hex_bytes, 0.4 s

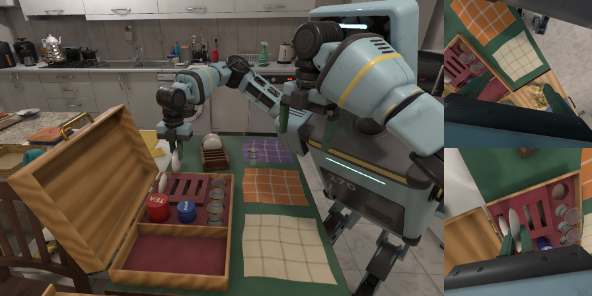R -162 425 756, 0 100 0, 98 0 -18, 12. L 188 249 531, 0 100 0, 59 0 -81, 110. Base. Camera 1386, -1 46 89, 100 1 0

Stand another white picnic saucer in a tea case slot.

6E178B9987FB7FE6DEEA3800800800800800800000800800800
